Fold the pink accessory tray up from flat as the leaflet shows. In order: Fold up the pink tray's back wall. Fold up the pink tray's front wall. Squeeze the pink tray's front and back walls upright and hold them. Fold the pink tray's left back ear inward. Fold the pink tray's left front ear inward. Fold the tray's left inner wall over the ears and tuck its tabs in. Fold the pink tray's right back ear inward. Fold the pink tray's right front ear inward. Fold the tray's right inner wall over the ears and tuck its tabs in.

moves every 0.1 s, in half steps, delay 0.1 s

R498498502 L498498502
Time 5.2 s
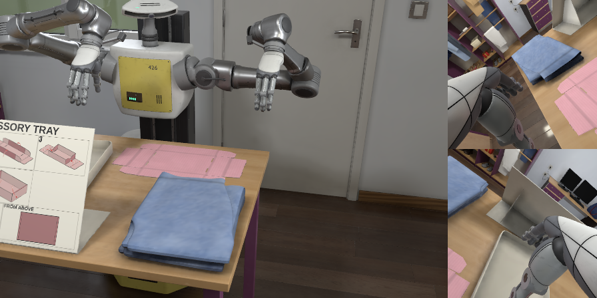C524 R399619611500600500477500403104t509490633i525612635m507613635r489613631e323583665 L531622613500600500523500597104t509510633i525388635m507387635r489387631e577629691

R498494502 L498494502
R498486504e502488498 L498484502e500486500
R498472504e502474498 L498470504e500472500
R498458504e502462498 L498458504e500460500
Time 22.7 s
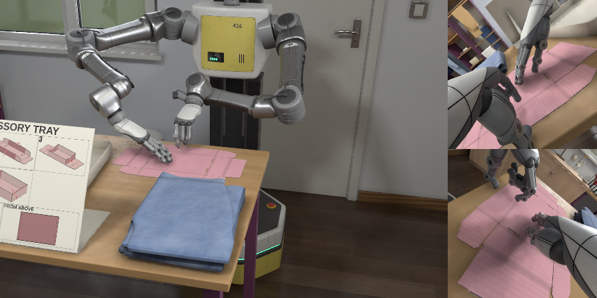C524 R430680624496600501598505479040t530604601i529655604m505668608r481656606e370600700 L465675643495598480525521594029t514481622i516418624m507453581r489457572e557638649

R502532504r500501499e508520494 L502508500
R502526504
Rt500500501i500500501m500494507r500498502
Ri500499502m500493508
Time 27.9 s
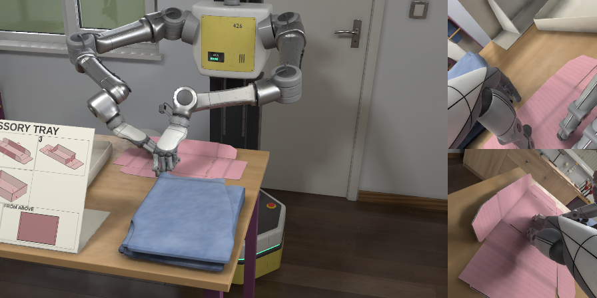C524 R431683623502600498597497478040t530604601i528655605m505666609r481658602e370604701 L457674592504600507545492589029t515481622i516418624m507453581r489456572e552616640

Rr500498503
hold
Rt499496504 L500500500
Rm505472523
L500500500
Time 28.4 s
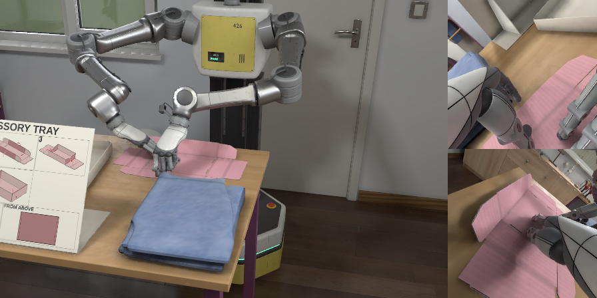C524 R431683623502600498597497478040t530604601i528655605m505666609r481656605e370604701 L457675592503600506545493589029t515481622i516418624m507453581r489456572e552616640

L500500500
Rt499497504
Rm505471523
Rt499497503 L500502500500502500500
L498510500500506500500
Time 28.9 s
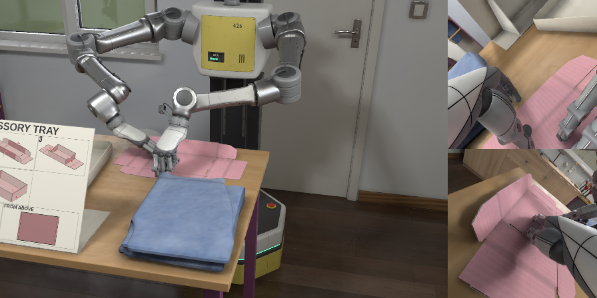C524 R431683623502600498597497478040t530604601i528655605m505667609r481656605e370604701 L457675591504600506545493589029t515481622i516418624m507453581r489456572e552616640

L496514500500506500500
L498512502
R496524508t500499502m504471523 L502508508
R494524504 L504506516
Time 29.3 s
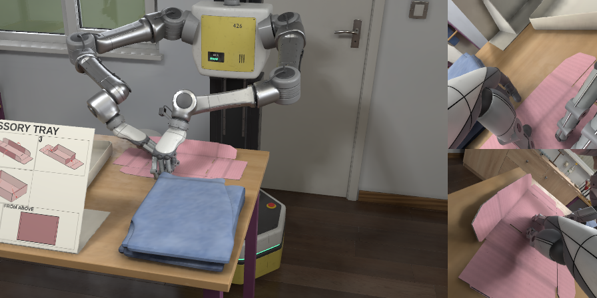C524 R431683623502600498597497478041t530604601i528655605m505666609r481656605e370604701 L456677591504600506548493588029t515481622i516418623m507453581r489456572e552618640

R494524500t500501500 L506506520
R492524496t499498502 L506506520
R492524494 L506506518
R492522494t500499501 L504506516i501505500
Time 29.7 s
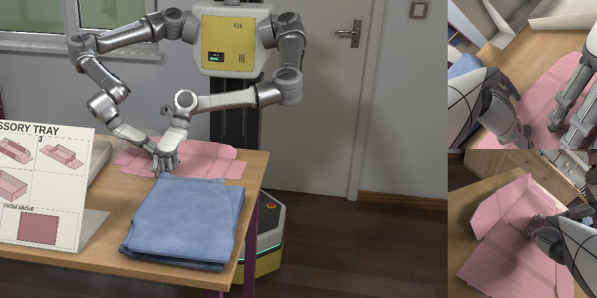C524 R430683622503600498598497479039t531605601i528655605m509667609r481656605e371605700 L457677595503600505547494588032t515481622i516412624m507453581r489456572e554619640

R492522498t499497502 L504504514i501508499e502494498
Rm499471524 L502500510i502511499e500492498
R494522504t499497503m497471524 L502496508i502514499
Rt498495507m495471524 L502492510i502516498
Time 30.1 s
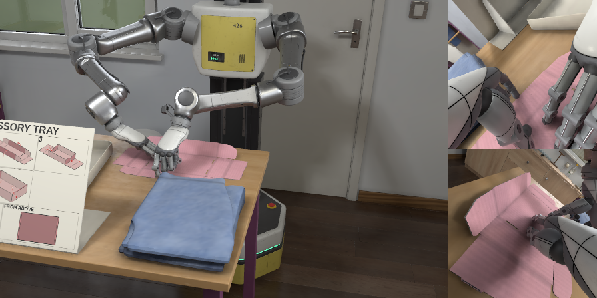C524 R430683621503600498598497480041t530604600i529655605m513667608r481656605e371605700 L458676596503600506547494588034t515481622i515408624m507453581r489456572e554617640

R496522508m494471524 L502488510i503518497
R496522510t499497504m493471524 L502486510i503520496
R496522512t500498502 L502482512i503521496
R496524512m492472523 L502476514i503521495
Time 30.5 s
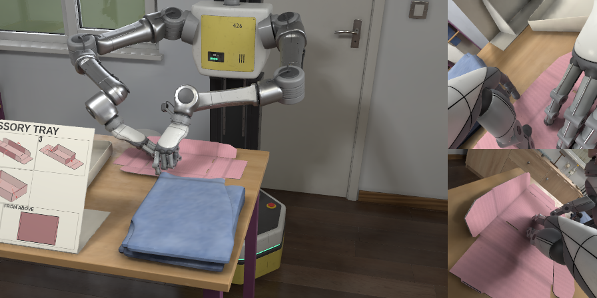C524 R430683621503600499598497480040t530604601i529655605m513666609r481656605e371605700 L458674596504600506547493588033t515481622i515411625m507453581r489456572e555616639

R496524512m491471524 L502474516i503521495
R496522514t500499501m490471524 L504474520i503521494
R498522512m490471524 L506480524i503520494
R496522510m490471523 L506486526
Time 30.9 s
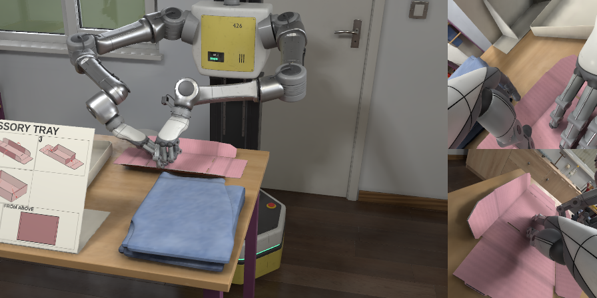C524 R431683623503600498598497480040t530604601i529655605m507667609r481656605e370604701 L458667598503600505547494588029t514481622i517419622m507453581r489456572e557613638

R496522508t500500501m491471523 L508494528
Rt501502498 L508494526i501505500
L518488518502494500500i498490504
Rt500501499 L538488510502480500500i498486505
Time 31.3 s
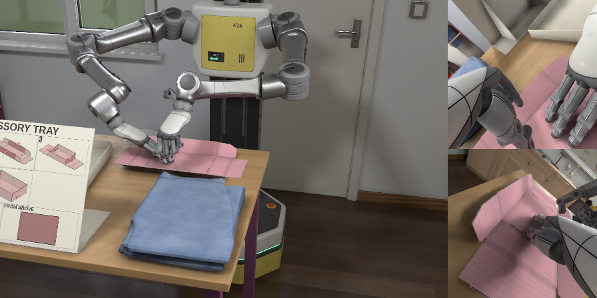C524 R431683624503600498598497480039t531605600i529655605m503666609r481656605e370604702 L460665604504600506547493588022t514481622i519432619m507453581r489456572e559613638

Rt500499501 L554492503504468498500i498488503e528494498
Rm495471523 L560494501504464498500i499494501
Rt500499501m496471523 L548494501504472498500
L524498502502486498500
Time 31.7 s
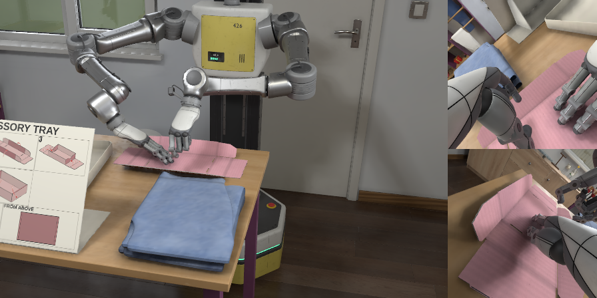C524 R431683624503600498598497481039t531605600i529655605m503666609r481656605e370605702 L470663605502600508527491596029t515481622i517418623m507453581r489457572e565613638

Rm496472523 L506500500502496498500
hold
Rm497472523
Lt500502501i500496501
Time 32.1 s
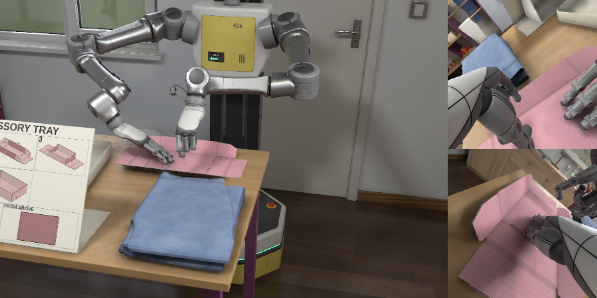C524 R431683624503600498598497481040t531605600i529655605m503667609r481656605e370604702 L472663605503600510524490597029t515481622i516418623m507453581r489456572e565613638

Lt497512507i500482502m499495512r500500506
Lt494529509i503461498m498469536r498490528
Rm497472523 Lt493544500i505457493m499433537r496451548
Lt494545484i508467490m501416516r498410531
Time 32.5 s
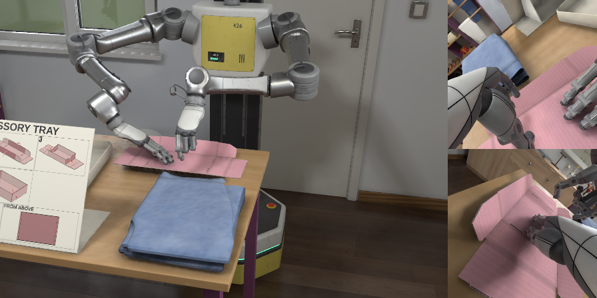C524 R431683624503600498598497480040t531605600i529655605m504667609r481656605e370604702 L472663605503600510524490597074t510502632i518388624m505436609r488452592e565613638

Lt497529483i506478489m502437495r500421508
Li503488493m501470491r503456490
Rm497471523 Lm500490495r502484492
Lt500501499r501490494
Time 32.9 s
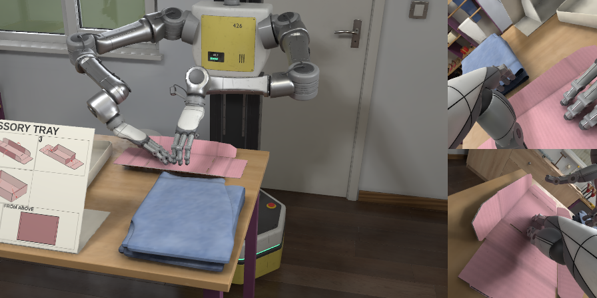C524 R431683624503600498598497480040t531605600i529655605m504667609r481656605e370604702 L472663605503600510524490597104t506539615i525359612m506359614r488365613e565613638

L502520502508498498500
Rm498472523 L502554506520496496500
L504556514520496496500
L508522528504498500500
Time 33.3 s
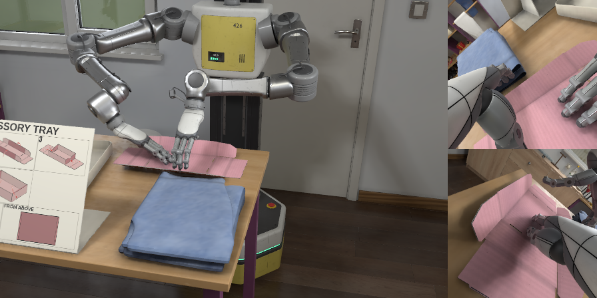C524 R431683624503600498598497480040t531605601i529655605m504666609r481656605e370604702 L472670606505598518522481596104t506539615i525358612m506357612r488357608e563617639

L510492538492500502500
L510486540488500502500
L510492538490500502500
L508498540e512504502
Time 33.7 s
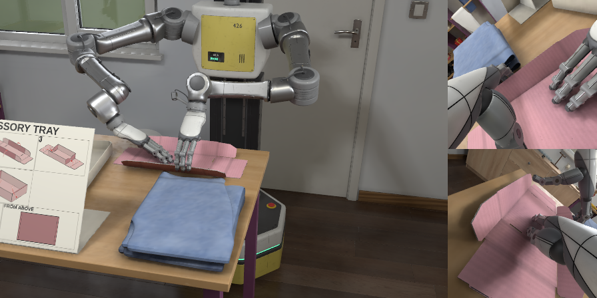C524 R431683624503600498598497480040t531605601i529655605m505666609r481656605e370604702 L473669613503599513522486597104t506539615i525356610m506356612r488356608e567618640

L511502542498500500500i500503503r501501501
L511506544496500500500
L508514536490500500500i500504503
L506522520482500502500m501502501
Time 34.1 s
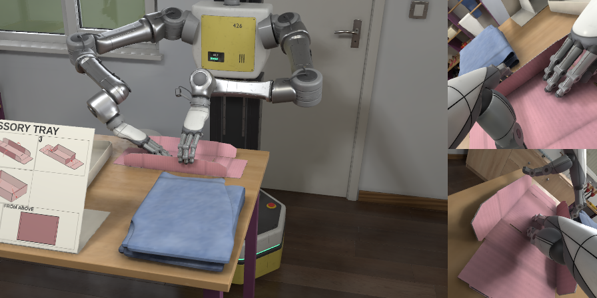C524 R431683624503600498598497480040t531605601i529655605m505666609r481656605e370604702 L475670621502600509522491597104t506539615i525357611m506356612r489357608e570621641

L500514498484500504500t500497502i500502501m500501501r500504504
L496498478494500502500t500496503i500501501r500506505
L494490466502500500500t500497502r499506505
L496494468504500498500t500499500r500501500
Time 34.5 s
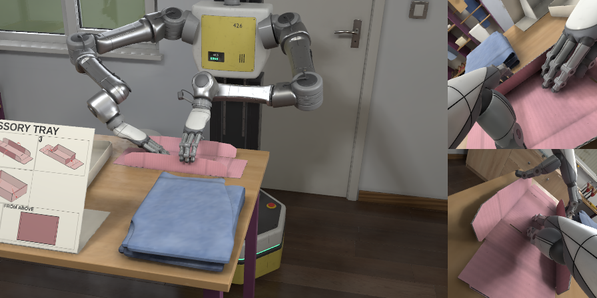C524 R431683624502600498598497480040t531605601i529655605m504666609r481656605e370604702 L475670620500600501522499598104t506539614i525358612m506357612r489360612e570622641

R496504502 L498500478t499494504i500503502m500502501r500501501
R500472502m497473523e508462480 L500502488t499493505m500503501
R500436502 Lt499493505i500503502r500501501
R494410504m499477517 Lt499492506i500503502m500502501r500502501
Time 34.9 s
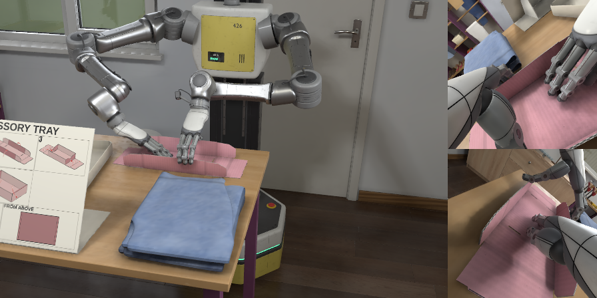C524 R431678624500600499598500480033t531605601i529655605m503654622r481656605e369599701 L474670616501600503522496598104t506539615i525360614m506359613r489361613e569620640

R510414516m501492504 L510504500t499491506i500503502
R538440538502500508500m502516488 L526504500t499490507i500503502m500502501e524498502
R559468555502500508500m502523483 L544504495t499492505m500501501e542498503
R567478561502502506500m502518486 L556504493t499498501i499500500m500499500e552498505
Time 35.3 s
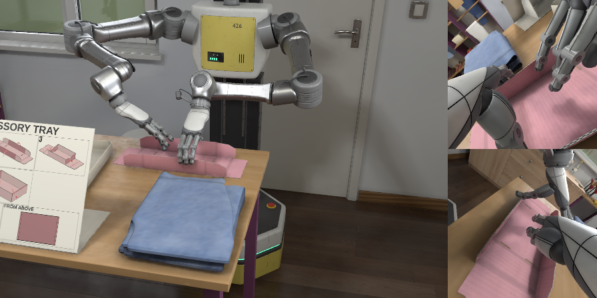C524 R435664629494600501598506479031t530605601i529655605m503649625r481656605e368590703 L477670616501600503522497598104t506536617i525362615m506361614r489363613e573619640

R567478561502502504500m501510490 L562504493t499500500e558500509
R565478561m500506493 L566504493t499499501e564498511
R561480557502500502500 L570504493t499498502i500501501e566496513
R555484549502500504500m500502498 L570504493t499497502
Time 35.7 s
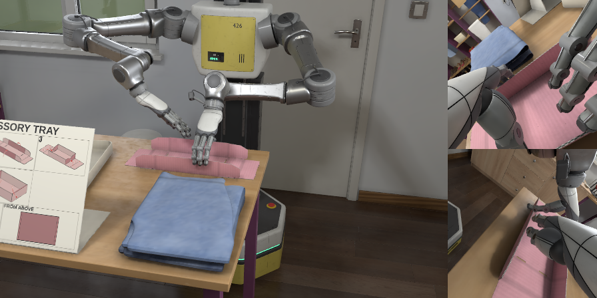C524 R448660641491600502597509478039t530605601i529655605m505665611r481656605e367587703 L489670614501600503522497598104t506538616i524361615m506360614r489362613e586618642

R538488536 L568502493t499496502
R518494518 L566502493t499496502m500501501
L558502495t499496503i500502502
L550504495t499497502
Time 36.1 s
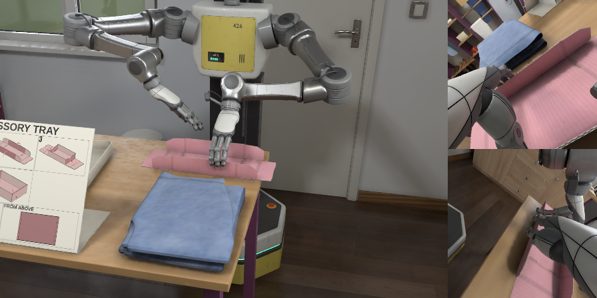C524 R454658647489599502597511478039t530605601i529655605m505666610r481656605e368586703 L502670613501600503522497598104t506537616i525362615m506361615r489362613e598617646

L536504496t499497502i500503502m500501501
L520502498t499497502
Lt499497502i500502501m500501501
Lt499496502
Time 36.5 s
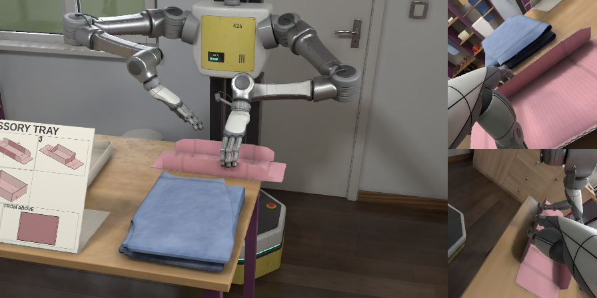C524 R454658647490599502597511478039t530605601i529655605m505666610r481656605e368586703 L508670612501600503521497598104t506537616i525363616m506362616r489363613e602616647

Lt499496503
Rt499497503i499498502m500498502 Lt499496503
Rt495477520i496489511m499476518r501491509 Lt499497502
Rt487442534i491475521m499426524r503448525 Lt499497502
Rt482408530i490466524m501394488r506403505 Lt499497502
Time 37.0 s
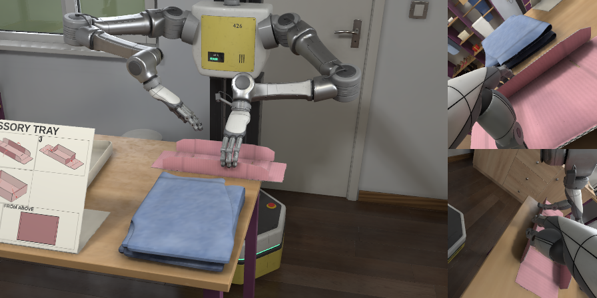C524 R454658647490599502597511478041t527591614i526648612m504649624r481649612e368586703 L508670612501600503521497598104t506537616i525363616m506362616r489363614e602616647

Rt484410512m503416455r507405461 Lt499496502
R502498502i497481509m501461449r506446443 Lt499496502
Rt496473495m501493477 Lt499496502
Ri499497501m501498492 Lt499497502m500501501
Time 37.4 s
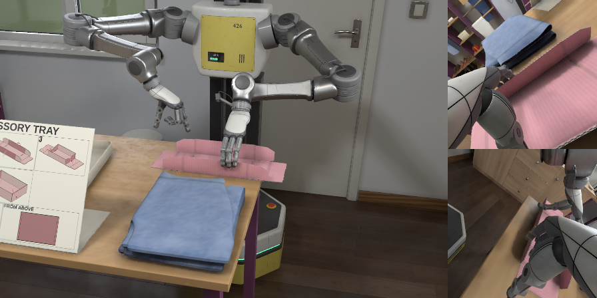C524 R454658647490599502597511478070t509495634i517613634m506548585r489543578e368586703 L508670612501600503521497598104t506536617i525363616m506362616r489363614e602616647

Rm500499497r500500497 Lt499497502
R500510496t501503501i500497501 L500504496t499497502
R498530488t500506502i500494502r500500499e506514490 L500504490t499497502
R496542488t500502500i500499500 L500504488t499497502e498496498
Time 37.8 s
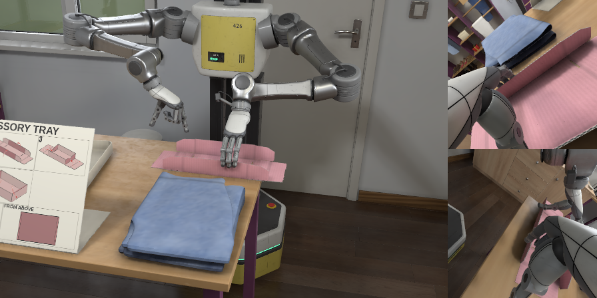C524 R454659646490599503597511478071t509492634i516610635m506547580r489543572e368587702 L508670612501600503521497598104t506537616i525363616m506363617r489363614e602616647

R498542492t500501500i500499500 L500504492t499496502
R498530482t500509502i500491502m500500498r500501498 Lt499496503
R493516458t500500499i500503499m501500500r500501500 Lt499496503
R501504436t500503500i500503499 Lt499496503
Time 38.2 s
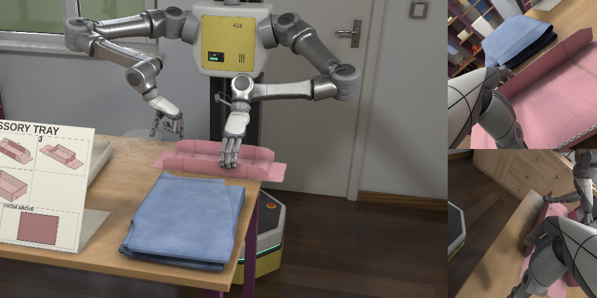C524 R453667643490599503597511478059t510498635i517600638m506547579r489544570e370591699 L507670610501600503521497598104t506537616i525363616m506363617r489363614e601615647

R519500428t500509501i500496501m500500498r500500498 Lt499496503
R543498437t499497499i499507498m499500500r500499500 Lt499496503
R563498457t499494499i499511497 Lt499496503
R572498485i499514496m500500502r500500502e543506455 Lt499496503
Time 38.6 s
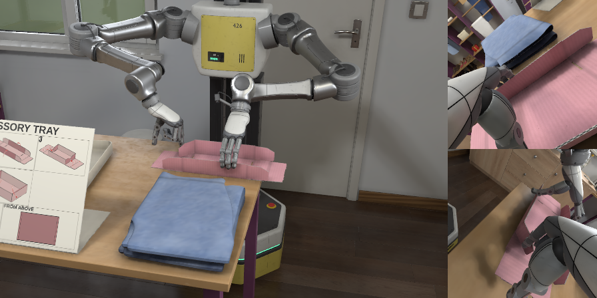C524 R458668629490599503597511479059t510499635i516601637m506547579r489543570e379594688 L507670610501600503522497598104t506537616i525363616m506363617r489363614e601615647

R570498513i500510497 Lt499496503
R556498527i500508497 Lt499496503
R534496528 Lt499496503
R516498520 Lt499496503
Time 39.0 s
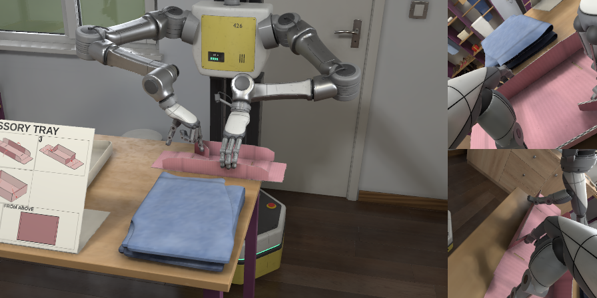C524 R471667631489599503597511478068t509494634i516610635m507547580r489544572e383594684 L507670610501600503522497598104t506538616i525363616m506363617r489363614e601615647

Ri500504498 Lt499496503i499501501
R484500492i500504498 Lt499495503
R454500469i501504498 Lt500495503
R427492457i500502499 Lt500495503i500501501
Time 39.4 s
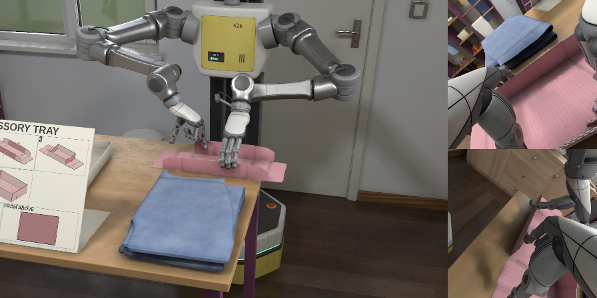C524 R470667631490599502597511478068t509494634i516609635m507547580r489544572e382594685 L507670611501600503522497598104t506538616i525362616m506363617r489363614e601615647

R414478463i501500500 Lt499495503
R420470471i500501500 L502502500t499495503
R442470469i500502500 Lt499495503
R460474462 Lt499496503
